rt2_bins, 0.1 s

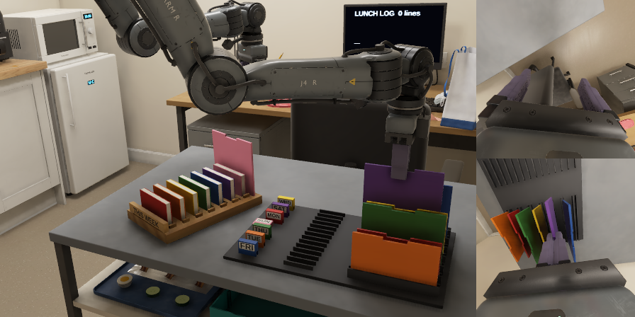R 533 -337 1010, 0 0 -100, 78 63 0, 4. L 555 349 1048, 0 0 -100, 0 100 0, 94. Base. Camera -129 -1056 1410, 38 85 -36, 91 -42 -4

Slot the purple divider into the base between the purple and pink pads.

0 119 142 132 128 128 125 255 128 128 128 128 128 128 0 128 128 128
